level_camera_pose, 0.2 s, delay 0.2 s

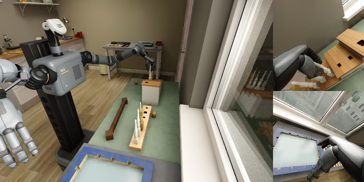R -330 321 266, 1 100 0, 71 0 -71, 96, tips 17 -13 122, 29 106 123, 6 107 125, -18 107 121. L 120 467 1190, 0 100 -2, -97 1 26, 14, tips 17 -29 124, 25 -59 125, 6 -60 125, -13 -42 57. Base. Camera 703, -1 50 86, 100 2 0
R418580316501600500571500429096t500500500i500500500m500500500r500500500 L530617547500600498403501526014t500500500i500500500m500500500r500500500 B500500500

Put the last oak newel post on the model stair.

R417580316 L530606547500600498403501526055t500518500i502477500m500478500r500502508
